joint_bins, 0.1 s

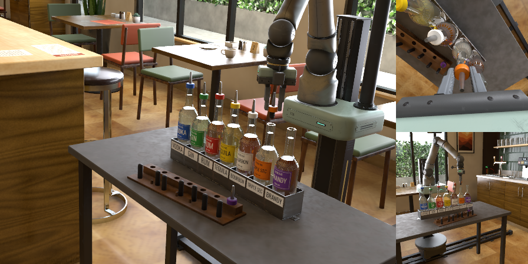R joints -20 21 4 107 -2 52 -29, 481 184 321, 0 0 -100, -79 61 0, 29. Torso joints 588. Base. Camera 1641 1233 749, -60 -73 -32, -78 62 6

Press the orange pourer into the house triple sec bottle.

128 130 128 130 128 124 129 45 128 128 128 128
